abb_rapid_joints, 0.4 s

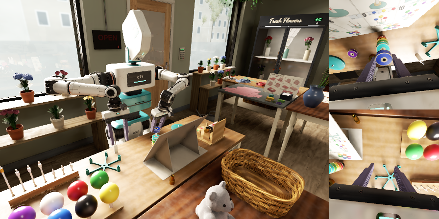R joints 110 70 -108 116 -91 82 -129, 433 -331 218, 15 -2 -99, -10 -100 0, 68. L joints 91 0 -97 69 113 -91 68, 396 -53 177, -35 0 -94, 0 -100 0, 54. Torso joints 403. Base. Camera 1174 -702 733, -68 63 -38, 67 74 3
T_ROB_R: MoveAbsJ [109.7,70.1,-107.7,116.5,-90.7,82.3,-128.6], vmax, fine, tool0;
T_ROB_R: g_MoveTo 67.7;
T_ROB_L: MoveAbsJ [91.2,-0.4,-97.2,69.0,112.6,-91.0,68.1], vmax, fine, tool0;
T_ROB_L: g_MoveTo 53.8;
Set_torso [402.6];
Set_base [0.0,0.0,0.0];

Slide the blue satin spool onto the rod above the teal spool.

T_ROB_L: MoveAbsJ [88.0,-1.1,-100.4,67.8,110.9,-87.4,66.6], vmax, fine, tool0;
T_ROB_L: g_MoveTo 67.7;
